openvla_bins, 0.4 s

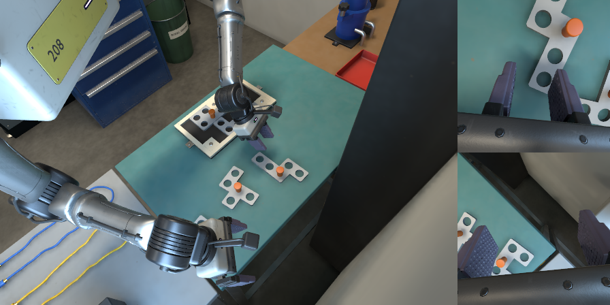R 24 205 597, 67 34 66, 12 83 -55, 94. L 106 -37 895, 56 65 52, -50 76 -42, 40. Base. Camera 820, -12 -54 -83

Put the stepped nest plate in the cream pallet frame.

128 128 128 128 128 128 255 159 171 98 129 132 134 108 128 128 128
